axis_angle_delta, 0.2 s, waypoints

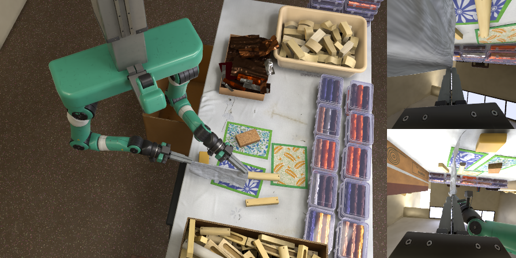R 213 130 190, 55 79 -27, -82 57 0, 2. L 349 331 190, 80 47 -38, -56 80 -19, 2. Base. Camera 905 -160 1845, -44 20 -88, 40 92 0

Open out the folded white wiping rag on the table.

right position: 0.0 -0.3 -0.2; rotation: -0.90 0.37 -0.24 0.6; gripper: 0.4
left position: 0.2 0.2 0.0; rotation: 0.59 -0.48 0.65 0.4; gripper: 0.0
base: 0.0 0.0 0.0
